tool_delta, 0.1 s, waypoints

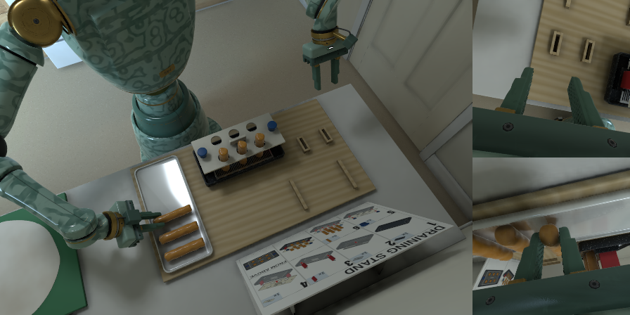R -242 868 240, 64 71 27, -40 1 91, 21. L 236 731 601, 17 89 -41, -92 0 -40, 44. Base. Camera 912, -2 89 45, 100 3 0

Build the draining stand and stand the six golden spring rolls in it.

R486500484500503493499 L499500500501501499500 B500500500
